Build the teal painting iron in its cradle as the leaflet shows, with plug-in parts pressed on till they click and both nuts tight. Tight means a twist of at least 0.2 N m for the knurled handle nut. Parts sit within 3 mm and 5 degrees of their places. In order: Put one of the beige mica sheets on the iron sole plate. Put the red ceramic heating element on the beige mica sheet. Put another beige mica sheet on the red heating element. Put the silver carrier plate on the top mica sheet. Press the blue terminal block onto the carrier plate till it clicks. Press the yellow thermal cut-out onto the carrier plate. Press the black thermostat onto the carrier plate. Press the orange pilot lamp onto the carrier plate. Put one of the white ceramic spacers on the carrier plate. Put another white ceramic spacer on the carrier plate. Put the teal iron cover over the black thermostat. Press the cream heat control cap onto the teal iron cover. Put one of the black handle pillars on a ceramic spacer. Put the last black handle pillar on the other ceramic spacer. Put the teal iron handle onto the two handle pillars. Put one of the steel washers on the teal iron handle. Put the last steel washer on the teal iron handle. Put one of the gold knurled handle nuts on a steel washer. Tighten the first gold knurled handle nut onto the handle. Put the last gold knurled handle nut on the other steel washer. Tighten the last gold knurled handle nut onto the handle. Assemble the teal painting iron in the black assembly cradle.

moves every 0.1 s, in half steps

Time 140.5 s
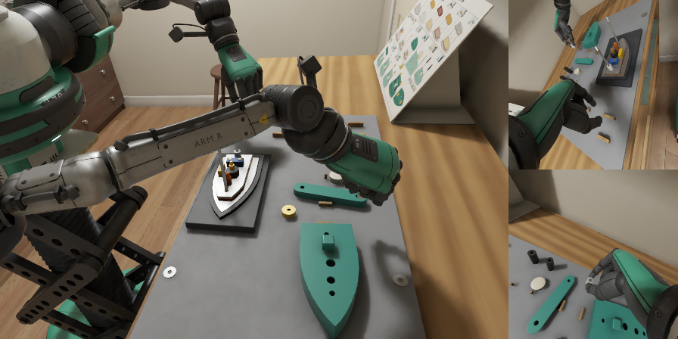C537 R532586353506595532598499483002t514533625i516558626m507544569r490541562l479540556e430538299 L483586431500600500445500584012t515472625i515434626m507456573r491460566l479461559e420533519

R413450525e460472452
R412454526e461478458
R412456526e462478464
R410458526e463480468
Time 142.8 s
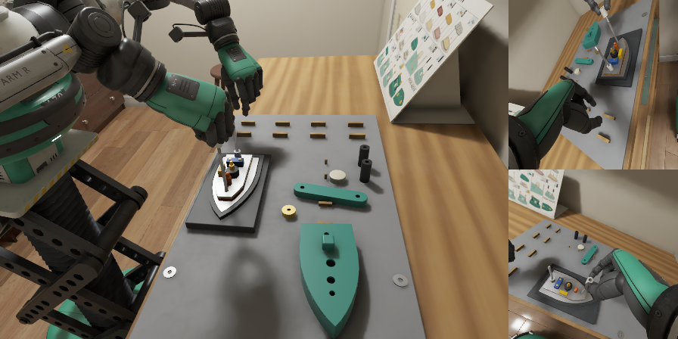C537 R477568369507594534599499484002t515534625i516559626m507543569r490541561l479540556e409530281 L483586431500600500445500584012t515472625i515434626m507456573r491460566l479461559e420533519

R498510500
R500508500502500500500
R500506500
hold
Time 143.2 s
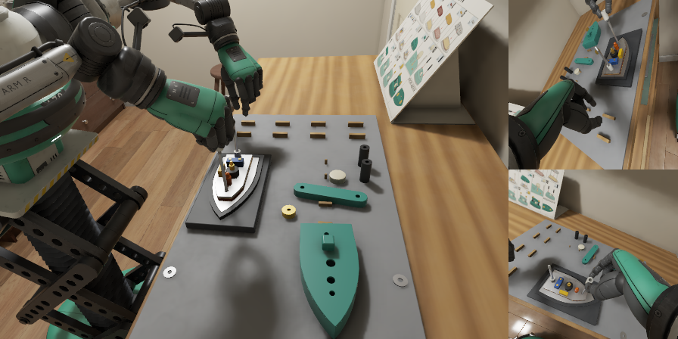C537 R477570370507593535599498484002t515534625i516559626m507543569r490541561l479540556e409531280 L483586431500600500445500584012t515472625i515434626m507456573r491460566l479461559e420533519

hold
R500500500
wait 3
R500514500
R500532498498500499500
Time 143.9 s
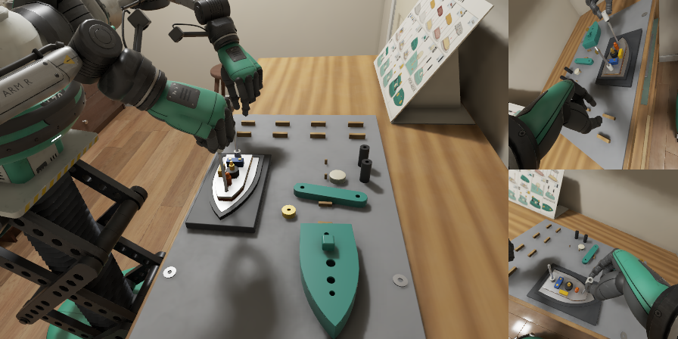C537 R477571370507593535599498484002t515534625i516559626m507543569r490541561l479540556e409531280 L483586431500600500445500584012t515472625i515434626m507456573r491460566l479461559e420533519

R500550498
R500558500
R500564500
R500562502e502522500
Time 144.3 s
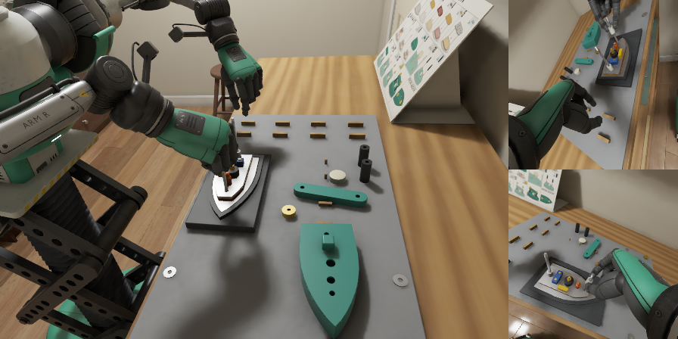C537 R477583369508594534599498484002t515534625i516559626m507543569r490541561l479540556e409536280 L483586431500600500445500584012t515472625i515434626m507456573r491460566l479461559e420533519

R500552500e502516501
R500538500
R500528500
R500518500
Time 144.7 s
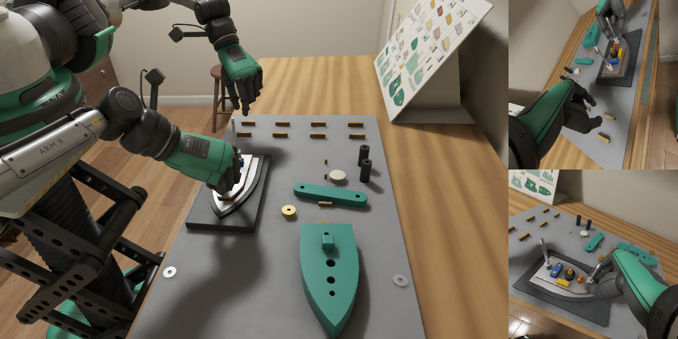C537 R477592370508594534599498484002t515534625i516559626m507543569r490541561l479540556e410540280 L483586431500600500445500584012t515472625i515434626m507456573r491460566l479461559e420533519

R500508500
hold
hold
R500500500t500504499i501496499
Rt500501500i500499500
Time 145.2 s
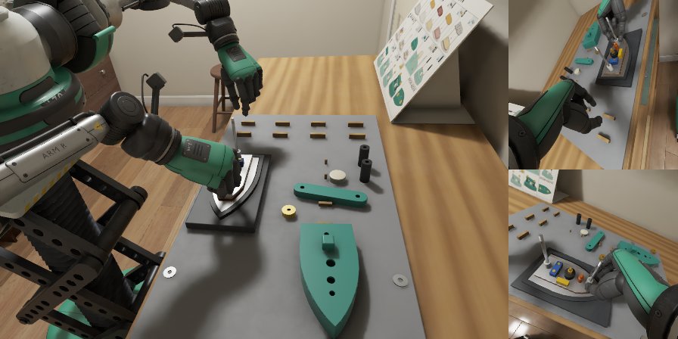C537 R477593370508594534599498484002t515534625i516559626m507543569r490541561l479540556e410540281 L483586431500600500445500584012t515472625i515434626m507456573r491460566l479461559e420533519

Rt500499500i500501500
Rt500499500
Rt500498500i499502500
Rt500497500i499503500
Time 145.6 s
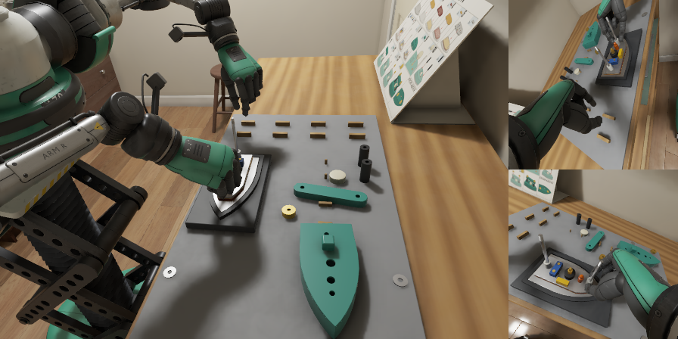C537 R477593370508594534599498484005t515531625i515560626m507543569r490541561l479540556e410540281 L483586431500600500445500584012t515472625i515434626m507456573r491460566l479461559e420533519

Rt500495500i499507500m500500501r500500501l500500501
Rt500491500i499510500m500500502r500500502l500500502
Rt500493500r500500503
Rm499500502l500500502
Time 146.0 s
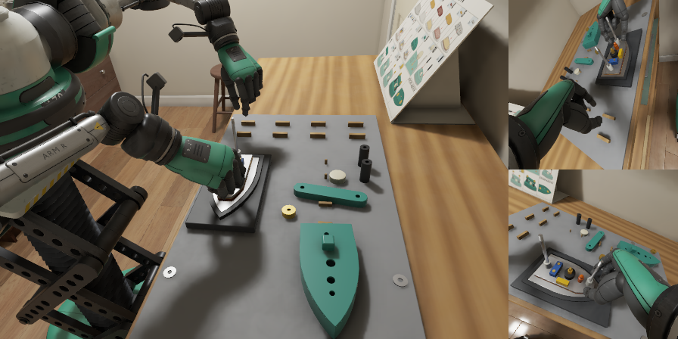C537 R477593370508594534599498484018t515523625i515570626m507543571r490541563l479540557e410540281 L483586431500600500445500584012t515472625i515434626m507456573r491460566l479461559e420533519

Ri500502499m499500502r500500502l500500502
Rm500500502r500500502
Rm500500502
hold
Rr500500501
hold
R500496500
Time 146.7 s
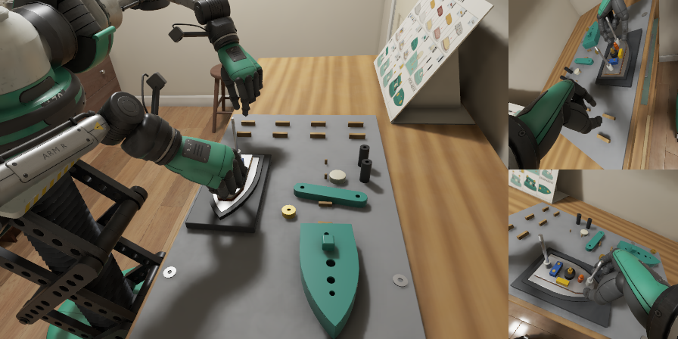C537 R477593370508594534599498484020t515523625i515571625m506543574r490540566l478540559e410540281 L483586431500600500445500584012t515472625i515434626m507456573r491460566l479461559e420533519

R498476500
R498452500
R501424498496500501500
R509404494492498502500e505452505
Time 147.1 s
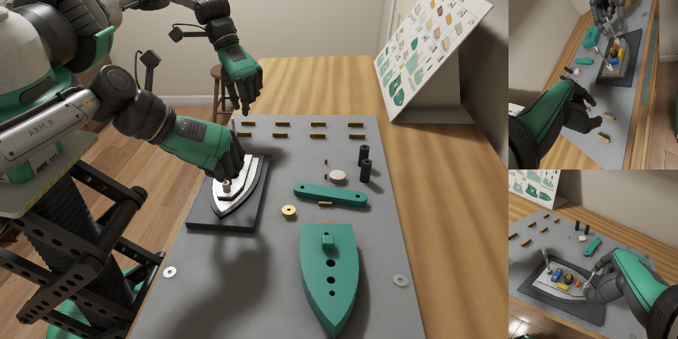C537 R477582369508594533599498484020t515523625i515571625m506543574r490541566l478540559e410537280 L483586431500600500445500584012t515472625i515434626m507456573r491460566l479461559e420533519

R522400482490498502500e506448509
R540410468488498503500e504454507
R560438452488496503500
R576468438488496503500
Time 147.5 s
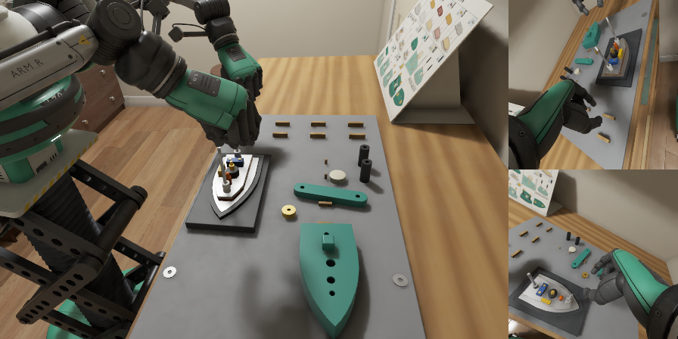C537 R487566361505597525599498486020t515523625i515571625m506543574r490541566l478540559e410528282 L482586431500600500445500584012t515472625i515434626m507456573r491460566l479461559e420533519

R582500433488498503500
R582520433488498503500
R579538436488498503500
R577548436488498501500e519512512
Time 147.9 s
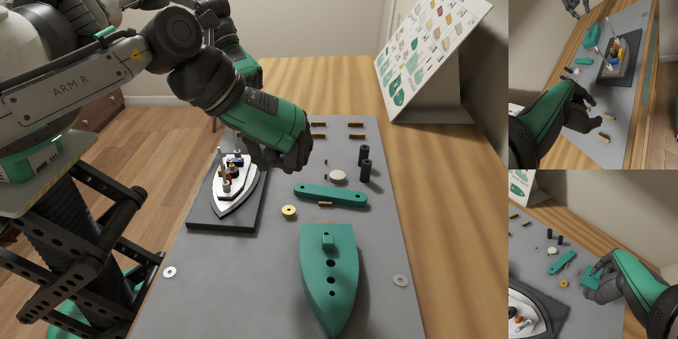C537 R504571347502598517599500488020t515523625i515571625m506543574r490541566l478540559e414530284 L483586431500600500445500584012t515472625i515434626m507456573r491460566l479461559e420533519

R572556439487498499500e522512515 Le502494500
R567560445487498499500e525518517
R553560456488498501500e523518517
R540560468490498500500e520520516
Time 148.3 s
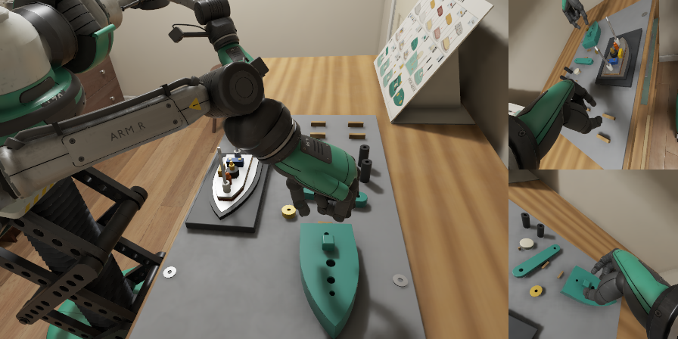C537 R516583336500600509600501490020t515523625i515571625m506543574r490541566l478540559e419533287 L483586431500600500445500584012t515472625i515434626m507456573r491460566l479461559e420532519

R522544482e510514508
R507536494498500499500
R501518498
hold
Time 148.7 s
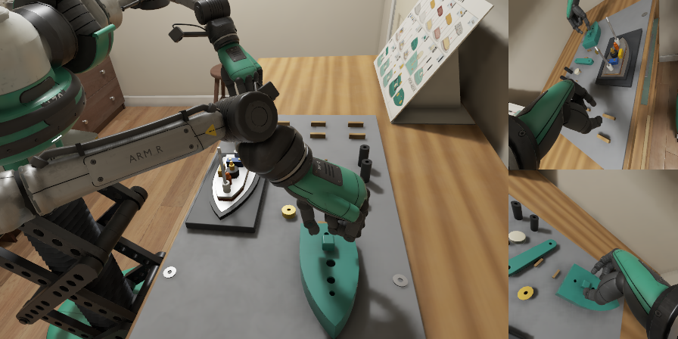C537 R518589334501600507600500491020t515523625i515571625m506543574r490541566l478540559e420535288 L483586431500600500445500584012t515472625i515434626m507456573r491460566l479461559e420532519

hold
R498500500
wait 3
R498508500
R496516499500498500500
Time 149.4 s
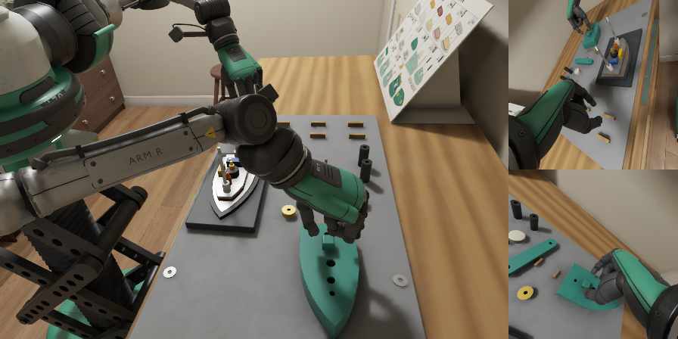C537 R518590334501600507600500491020t515523625i515571625m506543574r490541566l478540559e420535288 L483586431500600500445500584012t515472625i515434626m507456573r491460566l479461559e420532519

R493522498
R496520499500498500500
R498516500
R500512500
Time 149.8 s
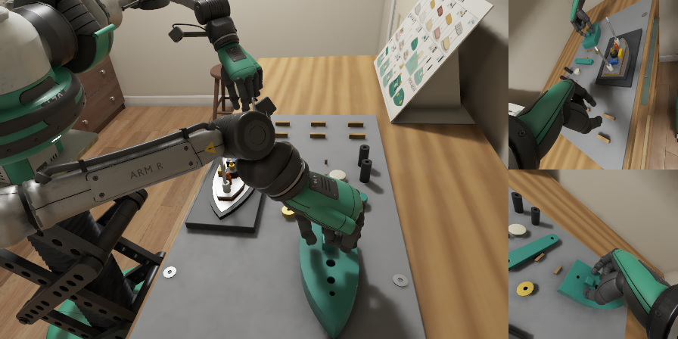C537 R517594334501600507600500492020t515523625i515571625m506543574r490541566l478540559e420537288 L483586431500600500445500584012t515472625i515434626m507456573r491460566l479461559e420532519

R500508500
hold
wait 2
Rt500507499i500496500
hold
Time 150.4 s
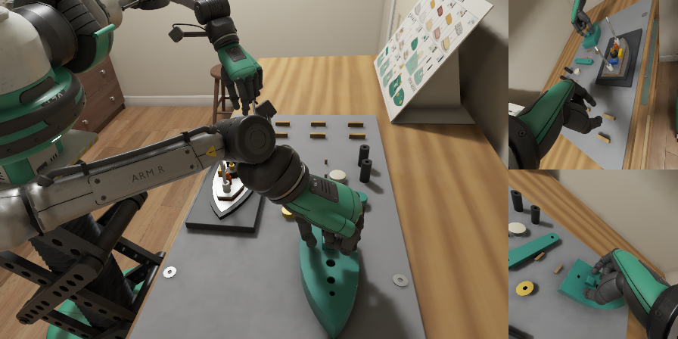C537 R517595334501600507600500492018t515524625i515571625m506543574r490541566l478540559e420538288 L483586431500600500445500584012t515472625i515434626m507456573r491460566l479461559e420532519

hold
Rt500504500i500496500
Ri500496500
Rt500503500i500496500
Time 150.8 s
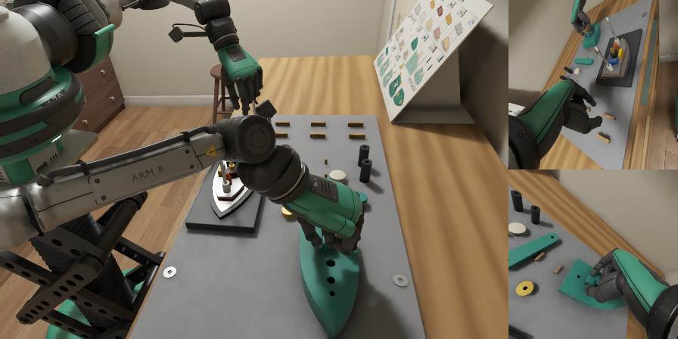C537 R517595334501600507600500492009t515530624i515566625m506543574r490541566l478540559e420538288 L483586431500600500445500584012t515472625i515434626m507456573r491460566l479461559e420532519

Rt500503500i500496500
Rt500499500i500496500
Ri501496500
Ri500497500
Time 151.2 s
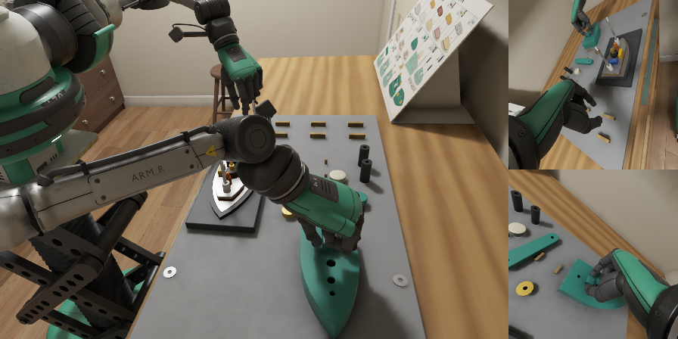C537 R517595334501600507600500492008t515530624i516562626m506543574r490541566l478540559e420538288 L483586431500600500445500584012t515472625i515434626m507456573r491460566l479461559e420532519

Rt501511497i502491497m500500499r500500499
Rt502522493i503481492m500500497r500500497l501500498
Rt503529489i505475488
Rm500500497r500500497l501500497
R500488500m500500497r500500497
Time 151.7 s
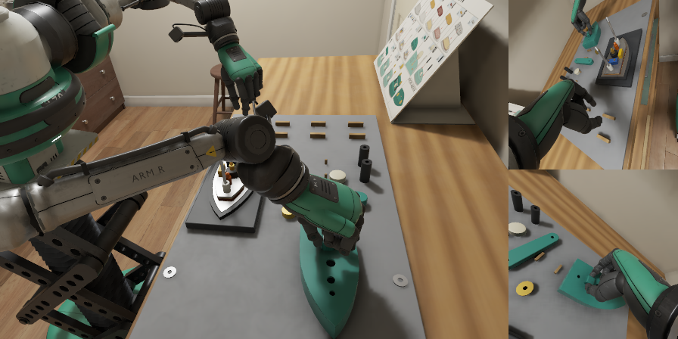C537 R517595334501600507600500492004t515533624i516559625m506544571r490540563l479540557e420538288 L483586431500600500445500584012t515472625i515434626m507456573r491460566l479461559e420532519

R498472500m500500497l500500498
R491452513m500500497r500500497l500500498
R477440532500502500500
R465432552m500500497r500500497l500501498e498468500
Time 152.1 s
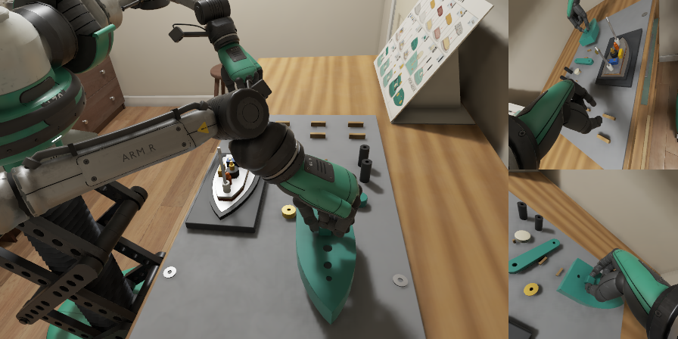C537 R515587337501600507600500491004t515533624i516560625m506544568r491540560l479540554e419535287 L483586431500600500445500584012t515472625i515434626m507456573r491460566l479461559e420532519

R456434564500504500500e501466504
R452440571m500500497r499501498l500501498e504468507
R448444574500504502500
R447448577
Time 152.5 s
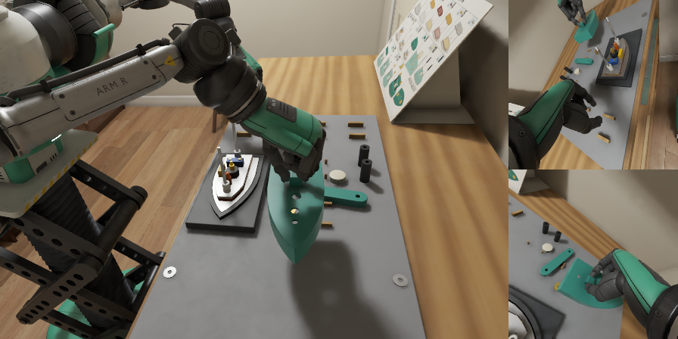C537 R506574351502600508599499489004t515533624i516560625m507544564r490541558l479541552e420528289 L483586431500600500445500584012t515472625i515434626m507456573r491460566l479461559e420532519

R447450577500502502500m500501498r500501499l500501499
R447452579500502502500
R445454579500504500500e522466532
R444458582r500501499l500500499e523464536
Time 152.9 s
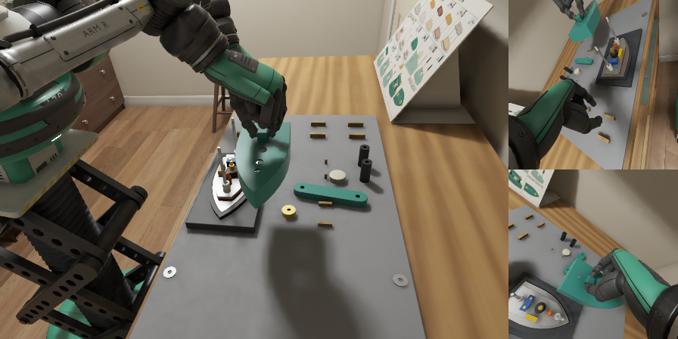C537 R495564367502600508599499486004t515533624i516560625m507545563r490542557l478542551e424523294 L483586431500600500445500584012t515472625i515434626m507456573r491460566l479461559e420532519

R444460582500502502500e527466543
R446470581500504502500e529470551
R446484581
R458506564500502500500
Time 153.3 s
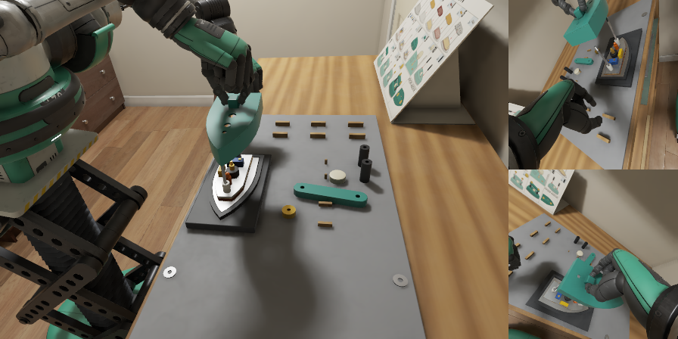C537 R483558385502600508599500484004t515533624i516560625m507545563r490542556l478542551e430516303 L483586431500600500445500584012t515472625i515434626m507456573r491460566l479461559e420532519

R477538532
R494552508
R500544500
R500524500
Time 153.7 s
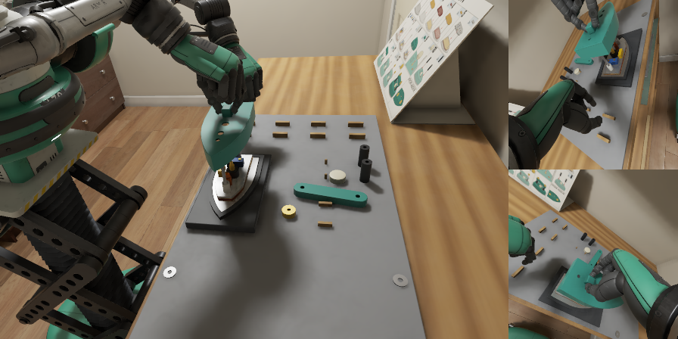C537 R480566389501600508599500483004t515533624i516560625m507545563r490542556l478542551e432519306 L483586431500600500445500584012t515472625i515434626m507456573r491460566l479461559e420532519

R498510500
hold
hold
R500498500
hold
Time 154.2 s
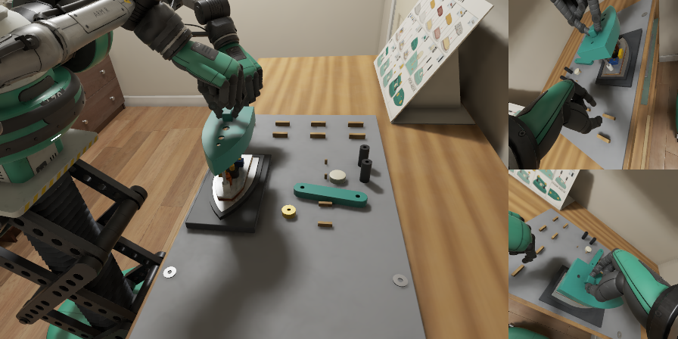C537 R480568389501600508599500484004t515533624i516560625m507545563r490542556l478542551e432520306 L483586431500600500445500584012t515472625i515434626m507456573r491460566l479461559e420532519

hold
hold
R500502502492502502500
R500504502486502503500
R500504502 L500500500
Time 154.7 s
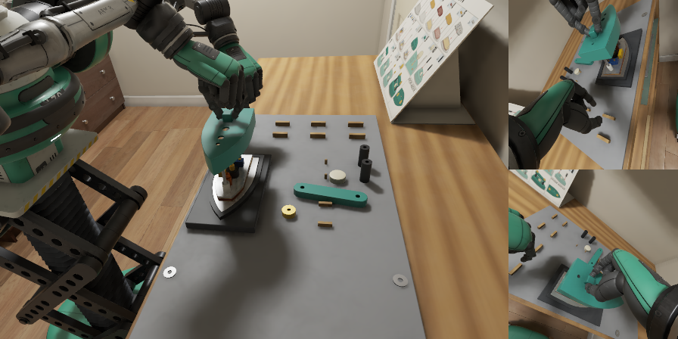C537 R480568389500600504599500483004t515533624i516560625m507545563r490542556l478542551e434519308 L483586431500600500445500584012t515472625i515434626m507456573r491460566l479461559e420532519

R500500502496500501500
hold
hold
hold
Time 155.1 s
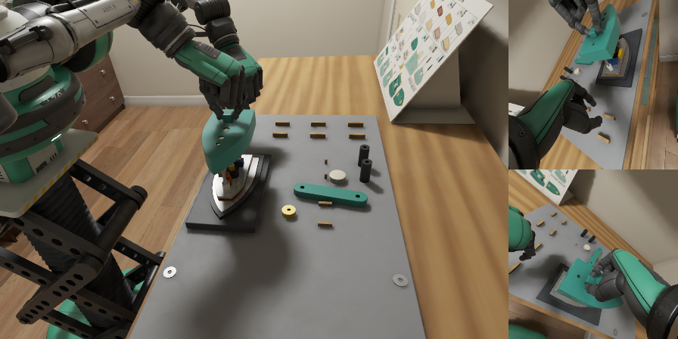C537 R480568389500600502599501483004t515533624i516560625m507545563r490542556l478542551e434519309 L483586431500600500445500584012t515472625i515434626m507456573r491460566l479461559e421532519

hold
R500502498
R500506498
R500506498e500500498
R500506500e497494497
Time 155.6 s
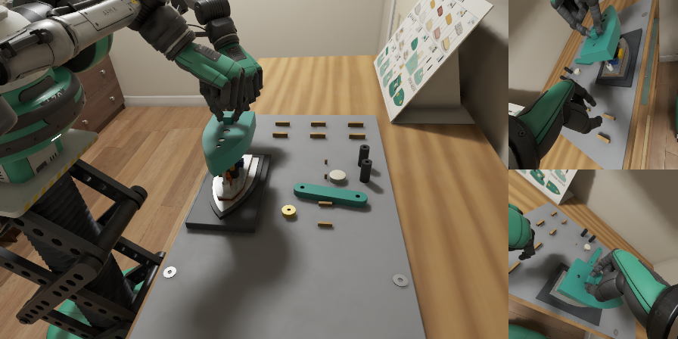C537 R480569389500600502599501483004t515533624i516560625m507545563r490542556l478542551e434519309 L483586431501600500445500584012t515472625i515434626m507456573r491460566l479461559e421532519

R500506500
R500504500
hold
hold
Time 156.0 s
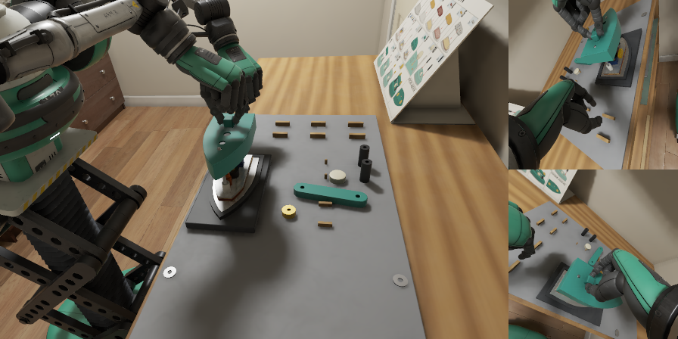C537 R480571389500600502599501483004t515533624i516560625m507545563r490542556l478542551e434519309 L482586431500600500445500584012t515472625i515434626m507456573r491460566l479461559e421531519

R500498500
hold
hold
hold
R498516500502500500500
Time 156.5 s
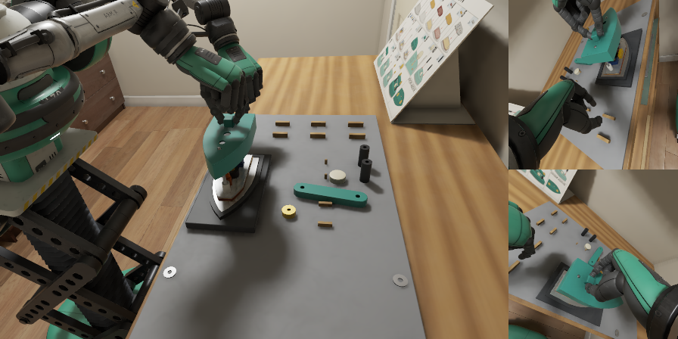C537 R480571389500600502599501483004t515533624i516560625m507545563r490542556l478542551e434519309 L483586431500600500445500584012t515472625i515434626m507456573r491460566l479461559e421531519

R498534500
R500554500
R500562502
R500558502
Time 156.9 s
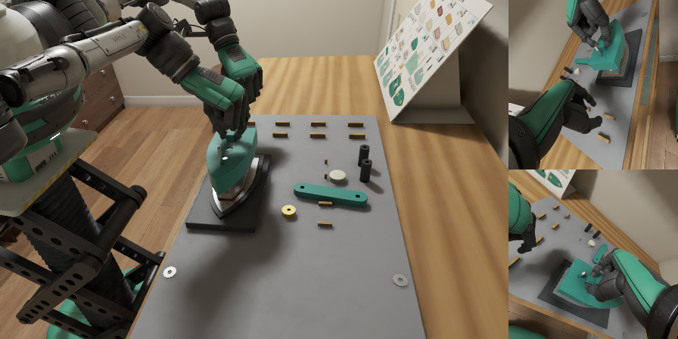C537 R480581389500600503599501483004t515533624i516560625m507545563r490542556l478542551e435524309 L483586431500600500445500584012t515472625i515434626m507456573r491460566l479461559e421531519

R500546500
R500530500
R498520500e502502501
hold
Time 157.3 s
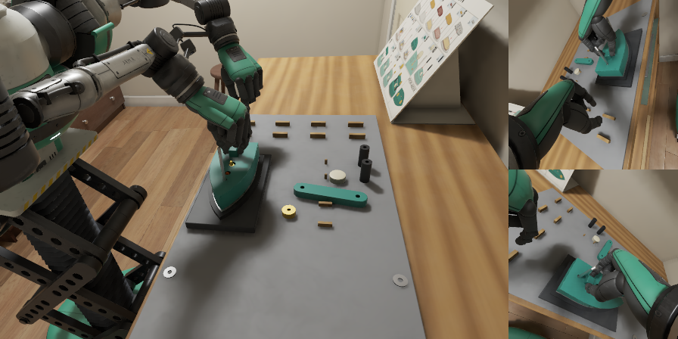C537 R480588389500600503599501483004t515533624i516560625m507545563r490542556l478542551e436527309 L483586431500600500445500584012t515472625i515434626m507456573r491460566l479461559e421531519

hold
hold
hold
R500500500t503521492i503482493
